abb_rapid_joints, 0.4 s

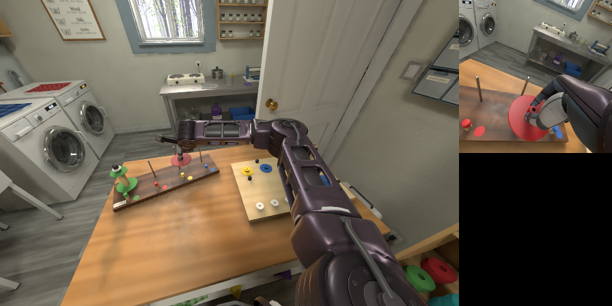R joints 91 41 -93 96 54 -67 97, 616 -127 157, 15 31 -94, 89 -45 -1, 5, tips 13 26 104, 13 50 105, 6 37 55, -8 35 48, -18 34 44. Torso joints 639. Base. Head -32 39. Camera 124 -48 551, 65 -41 -64, -53 -85 0
MoveAbsJ [90.8,40.9,-92.9,95.6,53.6,-67.0,96.6], vmax, fine, tool0;
g_MoveTo 4.6;
Set_thumb [13.1,26.2,104.2];
Set_index [13.2,49.8,105.0];
Set_middle [5.8,37.0,54.6];
Set_ring [-8.4,35.1,48.3];
Set_little [-17.7,34.2,43.7];
Set_torso [639.4];
Set_base [0.0,0.0,0.0];
Set_head [-32.2,39.3];

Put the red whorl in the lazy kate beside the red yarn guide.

MoveAbsJ [91.8,21.8,-90.8,72.6,56.5,-66.9,91.6], vmax, fine, tool0;
g_MoveTo 0.0;
Set_thumb [14.1,40.7,100.0];
Set_index [15.7,35.7,100.0];
Set_middle [5.8,38.0,53.7];
Set_ring [-8.3,36.1,47.3];
Set_little [-17.7,35.2,42.7];
Set_torso [638.1];
Set_base [-0.2,-0.2,0.0];
Set_head [-32.1,39.3];
